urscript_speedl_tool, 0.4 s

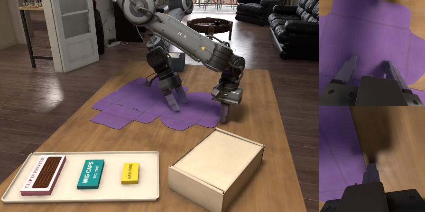R 234 529 918, -3 100 2, 87 3 -49, 0. L 80 532 1038, 44 86 -25, -49 0 -87, 70. Base. Camera 552, 0 46 89, 100 1 0

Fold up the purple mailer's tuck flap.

speedl(in_tool([0.000, -0.003, 0.019, 0.00, 0.00, 0.00]), a=5) # right
rq_move(255) # right
speedl(in_tool([0.000, 0.000, 0.000, 0.00, 0.00, 0.00]), a=5) # left
rq_move(65) # left
set_base([0.000, 0.000, 0.000])
